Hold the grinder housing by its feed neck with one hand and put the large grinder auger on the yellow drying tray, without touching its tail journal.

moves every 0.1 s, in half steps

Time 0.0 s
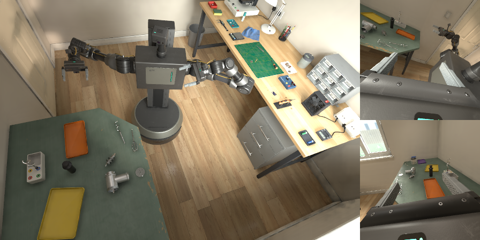C558 R376733453528507404405488472110e355774563 L531719464407529479472481594110e646740478

hold
R500496500 L500496500
R500488500e500488500 L500488500e500488500
R500478500e500476500 L500476500e500476500
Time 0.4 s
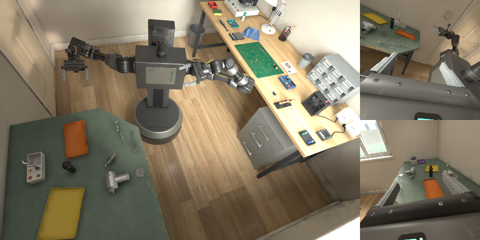C558 R376731453528507404405488472110e355773563 L531717464407529479472481594110e646739478

R500466500e500466500 L500466500e500466500
R500456500e498456498 L500456500e500458498
R500446500e497450497 L500448500e497452497
R500448500e498450498 L500448500e498450498
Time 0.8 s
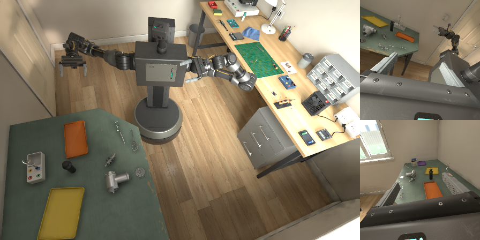C558 R376722453528507404405488472110e354765562 L531708464407529479472481594110e645731478

R500456500e500456500 L500456502e500456500
R500456500e500456500 L500456502e500456500
R500454500e500456500 L500454500e500456500
R500456500e500458500 L500456500e500456500
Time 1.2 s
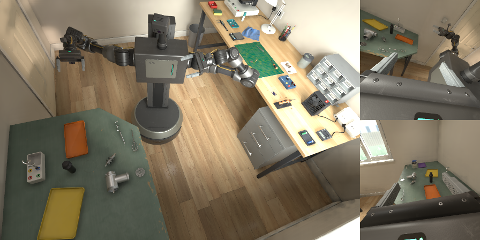C558 R376713453528507404405488472110e354755562 L531699464407529479472481594110e645721478

R500458500e500458500 L500458500e500458500
R500458500e500458502 L500458500e500458502
R500460502e500460502 L500460500e500460500
R500462502e500462500 L500462500e500462500
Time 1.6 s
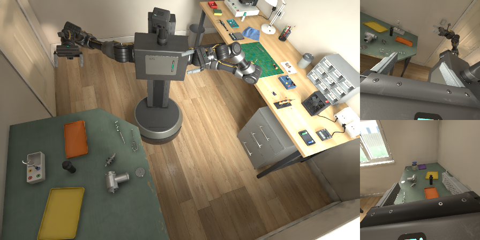C558 R376704453528507404405488472110e354747562 L531691464407529479472481594110e645713478

R500462500e500464500 L500462500e500462500
R500464500e500464500 L500464500e500464500
R500464500e500464500 L500464500e500464500
R500464500e500464500 L500464500e500464500
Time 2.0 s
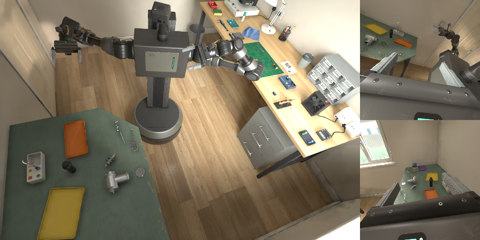C558 R376698453528507404405488472110e354740562 L531684464407529479472481594110e645705478

R500464500e500464500 L500464500e500464500
R500466500e500466500 L500464500e500464500
R500466500e502466500 L500466500e500466500
R500464500e502464500 L500464500e502464502
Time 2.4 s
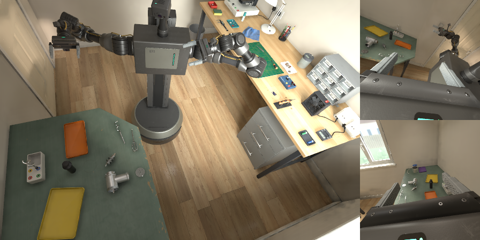C558 R376690453528507404405488472110e354732562 L531676464407529479472481594110e645698478

R500466500e502464502 L500466500e503464503
R500476500e505472503 L500476500e503472503
R500486500
L502496500
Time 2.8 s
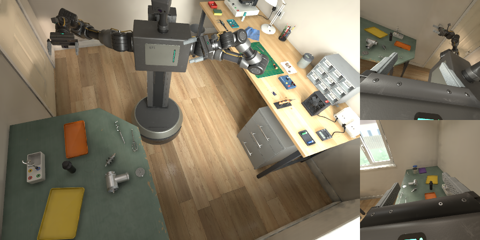C558 R376685453528507404405488472110e355727563 L531672464407529479473481594110e646692478

hold
L500498500
hold
hold
E505506
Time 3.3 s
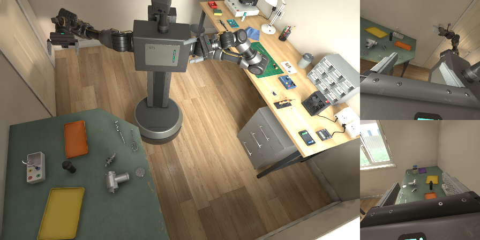C558 R376685453528507404405488472110e355727563 L531672464407529479472481594110e646692478

E524527
E551558
E575585
E584596
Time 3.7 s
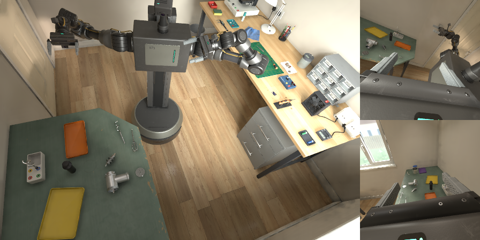C558 R376685453528507404405488472110e355727563 L531672464407529479472481594110e646692478

E574584
E548555
hold
hold
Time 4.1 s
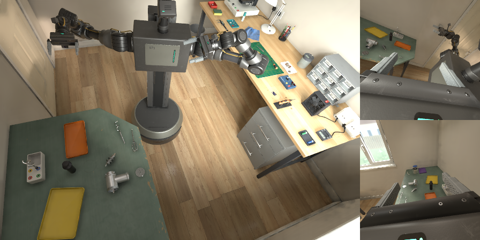C558 R376685453528507404405488472110e355727563 L531672464407529479472481594110e646692478

hold
hold
hold
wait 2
B504500503
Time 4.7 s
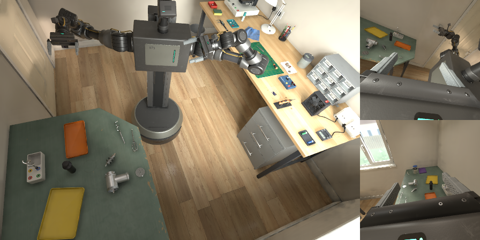C558 R376685453528507404405488472110e355727563 L531672464407529479472481594110e646692478

B511500509
R501502496 B519500516
B526501522
R504502493 B533501528
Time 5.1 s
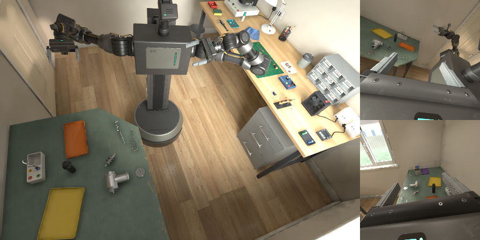C558 R382685437533507406407488466110e354727549 L536672457408529473467481592110e649692478

L502500499 B541501533
B547502537
R502500494 B552502544
B557502547
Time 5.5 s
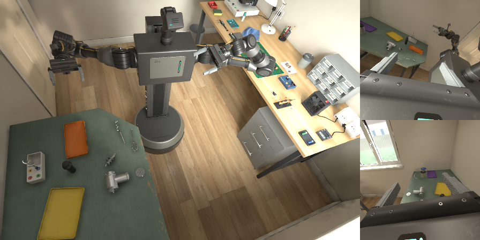C558 R397685402544507411411488455110e356727512 L548672441412529463456481588110e657692476

B561503550
B566503555
B569504556
B570504557
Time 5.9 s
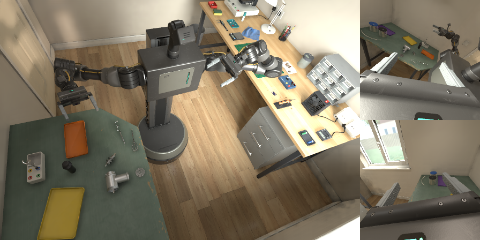C558 R426686359559507419420488441110e366727462 L568672422420529448442481579110e669692475

L504500500 B571504558
B572504558
B570504557
B568504556
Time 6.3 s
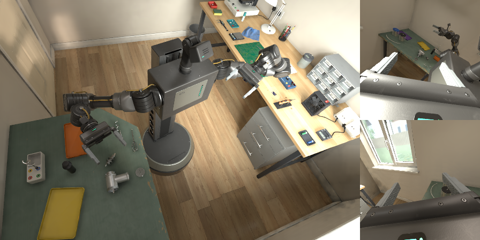C558 R464686318572507431432488428110e387727408 L593672406430529435429481568110e683693476

B565504553
B564503551
B559503546
B555503545
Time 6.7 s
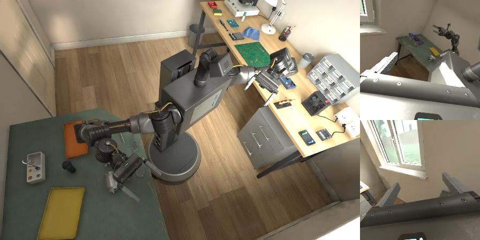C558 R502686289582507443444488418110e413727365 L616672395441529425419481556110e694693479

B549502540
B543502534
B536502529
L497498502 B529501523
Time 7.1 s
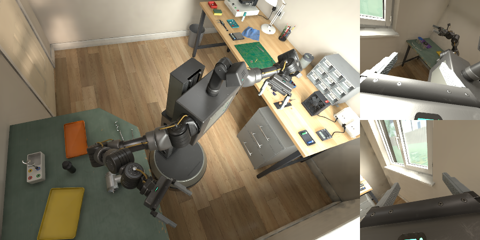C558 R530686273587507452453488413110e435727338 L632672391449529419414481547110e701693482

B522501516
R494500501 L497500499 B514501511
hold
B501501500
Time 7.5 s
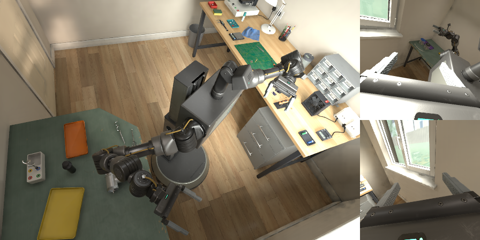C558 R537686269588508454455488412110e443727330 L637672389451529418413481545110e705692482

B500501497
B501501492
R503500498 B501501485
B502501478
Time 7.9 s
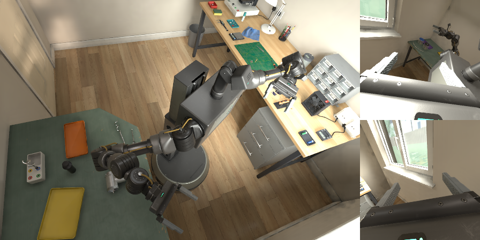C558 R532685270587507451452488413110e441727333 L636672386448529420415481548110e707692478

R498500501 B502501472
L497498499 B502501467
B503501463
B503501459
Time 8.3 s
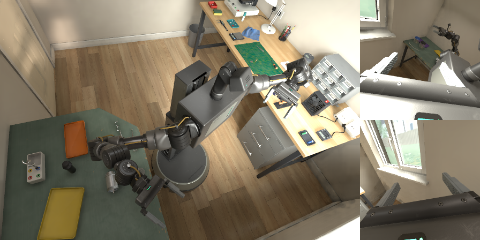C558 R518685273581507442443488419110e434727344 L633672378440529425420481557110e713692463

R500500500 B504501453
B504501449
B505501444
B505501441
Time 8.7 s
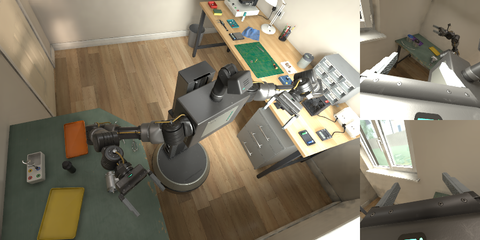C558 R497685280571507430431488429110e426727363 L628672366429529436430481569110e719692438

B505501437
B506501431
B506501429
R498500499 L498500499 B506500424
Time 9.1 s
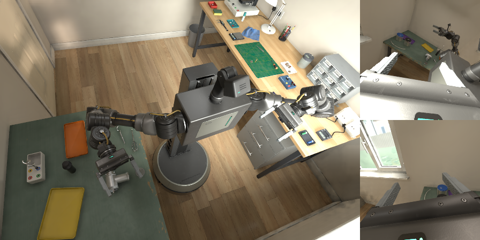C558 R473685294556507417418488444110e420727389 L618672351418529451445481581110e722692405

R497500501 B507500421
B507500420
B507500417
B507500415
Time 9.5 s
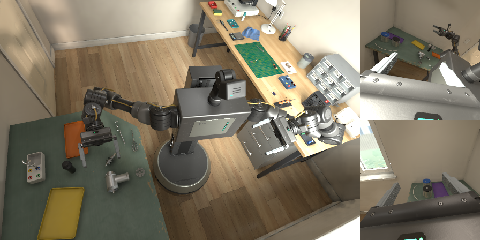C558 R448685317535507406407488465110e420727421 L603672338408529472466481592110e717692365

B508501413
B508501412
B508501411
B508501410
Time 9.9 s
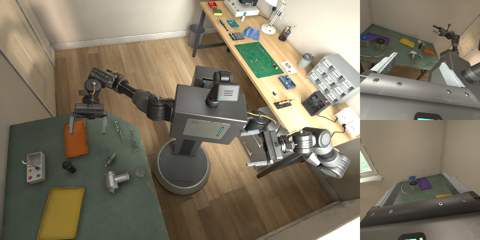C558 R429685346509507401401488490110e428727454 L584672327404529496491481598110e701692325

B507501410
B507501410
B508501410
B508501411
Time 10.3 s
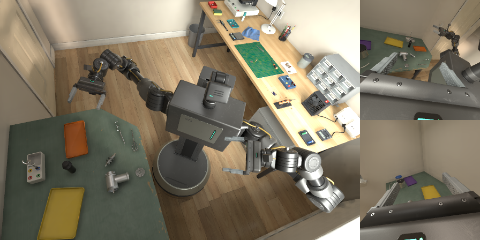C558 R418685380484507402402488515110e444727485 L562672322407529521516481597110e676692290

B508501410
B507501413
B507501416
B508501417
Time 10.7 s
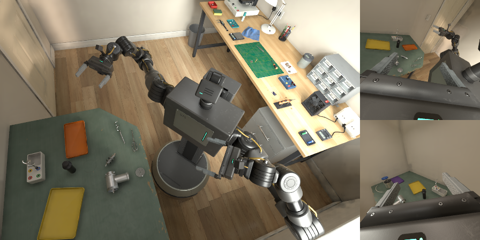C558 R415685415460507409409488539110e467727510 L541672323415529543539481590110e643692263

B508501419
B507501420
B507501424
B507501429
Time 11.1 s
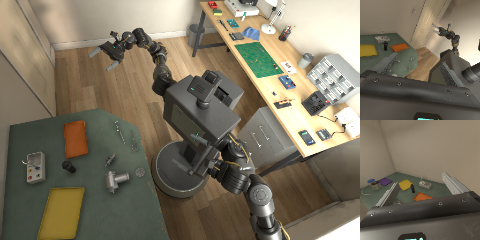C558 R421685445441507420420488559110e493727526 L523672327427529561558481579110e608692247

B507501432
B506501436
R500500497 B506502441
B506502446
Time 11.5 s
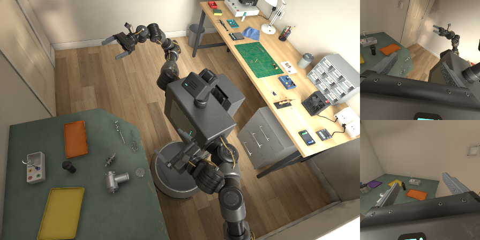C558 R430685469427507432432488572110e516727536 L509672334439529574572481567110e577692239

B506502450
L501500498 B505502453
B504502458
R500500500 B504502465
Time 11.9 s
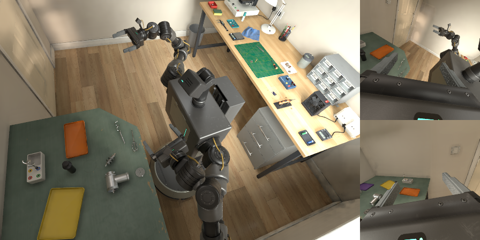C558 R438686483419507441441488580110e535727540 L500672340448529581579481558110e553692238

B503502471
B503502475
R498498499 B502502481
B502502487
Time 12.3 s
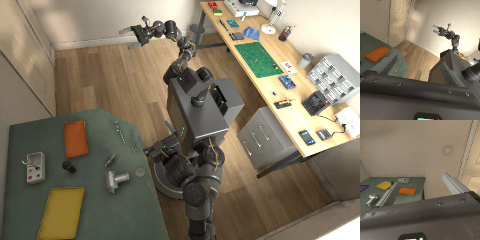C558 R445685492415507448448488584110e545727541 L495672345455529585584481551110e540692238

R499500497 L503500499 B501502492
hold
hold
hold
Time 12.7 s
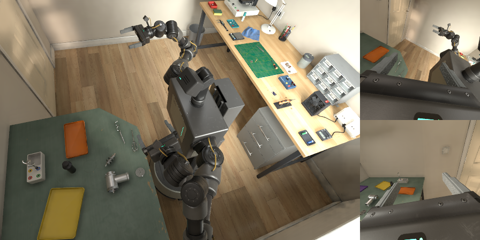C558 R446685493414507449449488585110e547727541 L495672345456529585584481550110e538692238

hold
hold
hold
hold
R486500484496496494500 L496508494498500499500 B500500500
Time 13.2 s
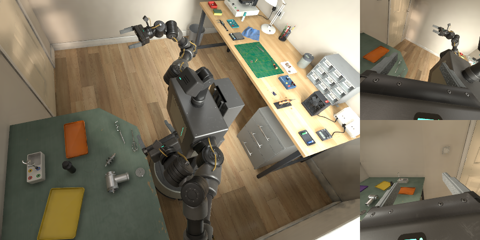C558 R445685493414507449449488585110e546727541 L495672345456529585584481550110e538692238

R471502465493492487460 L492516489496502498460
R451504441489488481460 L484526483494502499460
R440506424485486477460 L481534477494502499460
R435506412482484473470 L479542471492504498460
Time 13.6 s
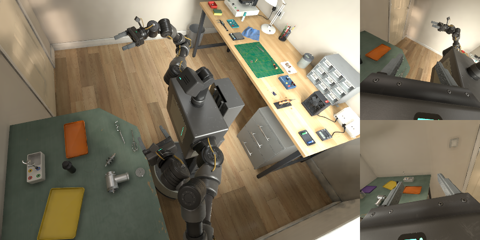C558 R438686484419512443443498582087e534719545 L493676343457532584585482550085e539696237

R438508407483484471500 L476546468490504497460
R444512404487486469500 L473550466487504498463
R450514400491488469500 L473552466487504498500
R455516396493488470500 L474554464487504498500
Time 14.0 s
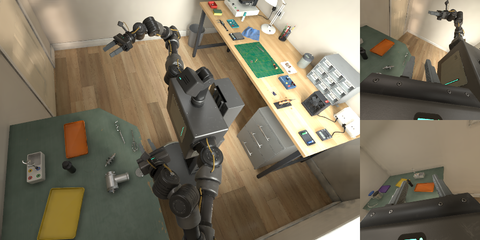C558 R425688463430524432436522574064e509707547 L487686335460539583586485549026e542701236

R459520396493488470500 L474554464487504498500
R467524393495490470500 L474552464487502498500
R473526394499494472500 L474552464486502497500
R481528393501496471500 L474552464487504495500
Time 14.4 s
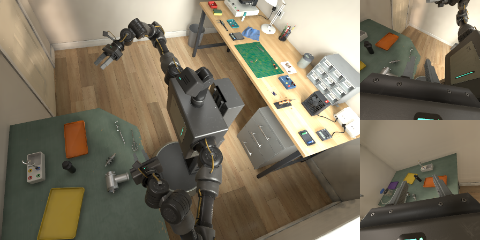C558 R418693441441535427437537568064e482700540 L482697328463547580587487548026e543704236

R486530392503494472500e377466428 L474552464488504496500
R491534392505496473500e390464425 L472552463487504498500
R497536393507498474500 L472552463487504498500
R505540395507500474500 L474552464487504498500
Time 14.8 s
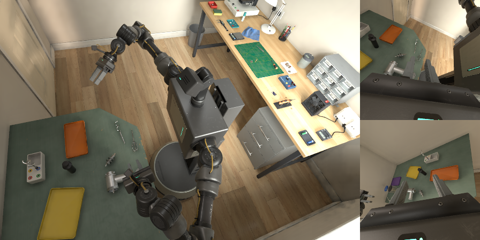C558 R415700419452548427444547568064e458694524 L476708320467554577588490546026e542706236

R509544395507500477500 L474554464487502498500
R515546397509500478500 L474552464487502498500
R518546399511500479500 L474552464487504498500
R525550403512502481500e438468389 L474552464487504498500
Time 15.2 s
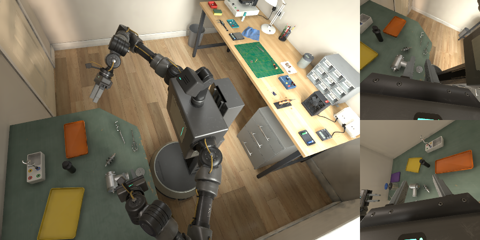C558 R418708401459558429451551570064e441688503 L471717314469560574589492544026e540708237

R529552405512504486500e449458388 L474552464486504497500e491494500
R534554407514504487500e461454388 L474552462486504497500e491482500
R540554410514504487500e470452383 L474552462487502498500e496482500
R545558413513506489500e479452379 L472552463487502498500e490486502
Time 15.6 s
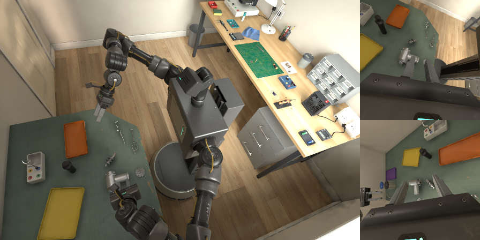C558 R424719381465568436458550576064e432680480 L466728306473567569591494542026e538706237

R547558418513506493500e485460375 L474550464487504498500e487484504
R552562421514506494500e495456369 L474554467487504498500e480486503
R554562426513506496500e502464369 L474554468487502498500e478494504
R559562429513506497500e513466365 L475558474487502498500
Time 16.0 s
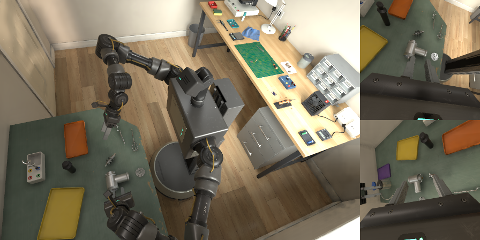C558 R435733363466577445465544583064e431671453 L460741299476574563592496540026e535704238

R562562435512504499500e522472365 L477560479487504498500e478502509
R565564439510504503500e531482361 L479562485487504498500e476496508
R568564443509504505500e543484360 L479562489487504498500
R570566446508504506500e557486358 L482566495486504497500
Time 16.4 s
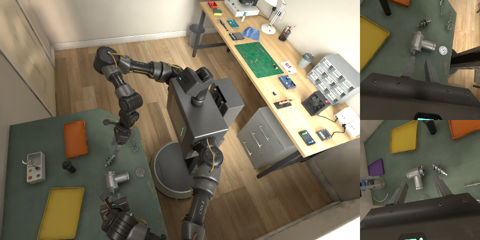C558 R448746350464580452467537587064e437667425 L455753295479579557593498537026e530704240

R573564450507502508500e564498362 L484566501487504498500
R576568453504502509500e567518366 L487562504487502498500
R570568455504500509500 L489558508487502498500
R551576459503500508500 L492550512489502499500
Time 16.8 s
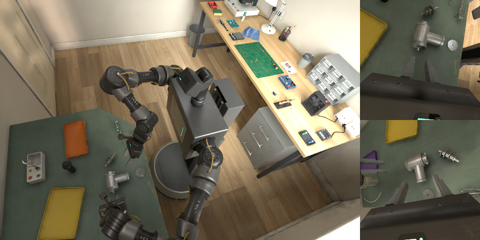C558 R462760340458580456467531589064e451670398 L452766295482584551594499535026e524708242

R528580463 L494540512492502498500
R507566472 L495528509494502499500
R496544482 L496520507
R493522492
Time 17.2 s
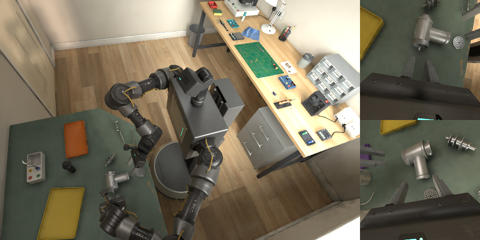C558 R465772334456579457466530589064e454681388 L451772297483586548594500534026e521710243

hold
hold
hold
hold
